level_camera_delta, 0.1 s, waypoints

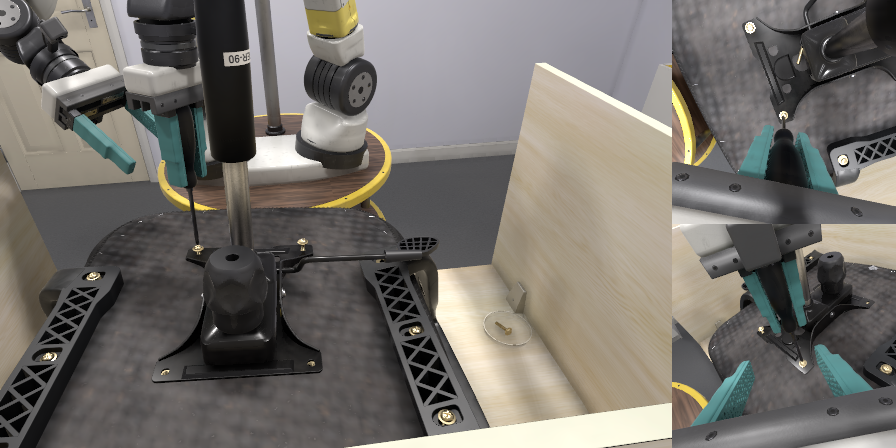R -276 277 606, 73 57 -38, -46 0 -89, 74. L -208 285 554, -5 100 -7, -46 -8 -89, 27. Camera 645, -1 56 83, 100 2 0

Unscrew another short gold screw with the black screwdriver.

R501500500501499500500 L500498500497575496473
